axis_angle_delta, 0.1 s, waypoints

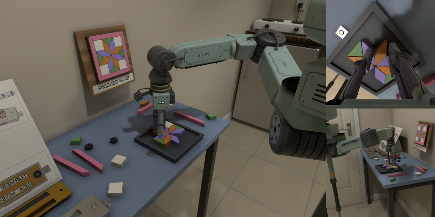R 612 111 47, 0 0 -100, 88 -48 0, 32. Base. Camera 71 487 486, 71 -51 -48, -58 -82 2

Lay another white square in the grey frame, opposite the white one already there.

position: 0.0 0.0 0.5; rotation: -0.34 0.07 0.94 0.5; gripper: 4.7
base: 0.0 0.0 0.0
